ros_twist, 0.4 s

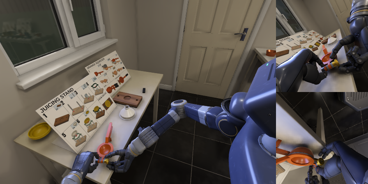R 491 95 41, 80 59 -15, -29 15 -95, 30, tips 15 24 124, 24 69 126, 6 70 126, -10 40 66, -21 39 59. L 535 132 46, 16 -49 -86, -48 72 -50, 3, tips 16 -33 124, 17 -60 125, 7 -43 69, -10 -40 61, -21 -39 55. Base. Camera 162 287 671, 49 -66 -57, -81 -58 -3

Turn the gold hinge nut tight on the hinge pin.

right_twist: {linear: {x: -0.001, y: 0.003, z: -0.001}, angular: {x: 0.01, y: -0.03, z: -0.02}}
right_gripper: {position: 0.018}
right_thumb: {thumb_x: 0.002, thumb_y: 0.010, thumb_z: 0.000}
right_index: {index_x: -0.001, index_y: -0.022, index_z: 0.000}
right_middle: {middle_x: -0.001, middle_y: -0.032, middle_z: -0.006}
right_ring: {ring_x: 0.000, ring_y: 0.000, ring_z: 0.000}
right_little: {little_x: 0.000, little_y: 0.000, little_z: 0.000}
left_twist: {linear: {x: 0.000, y: 0.000, z: 0.000}, angular: {x: 0.00, y: 0.00, z: 0.00}}
left_gripper: {position: 0.000}
left_thumb: {thumb_x: 0.000, thumb_y: 0.000, thumb_z: 0.000}
left_index: {index_x: 0.000, index_y: 0.000, index_z: 0.000}
left_middle: {middle_x: 0.000, middle_y: 0.000, middle_z: -0.008}
left_ring: {ring_x: 0.000, ring_y: -0.002, ring_z: -0.008}
left_little: {little_x: -0.001, little_y: -0.003, little_z: -0.005}
cmd_vel: {linear: {x: 0.000, y: 0.000}, angular: {z: 0.000}}
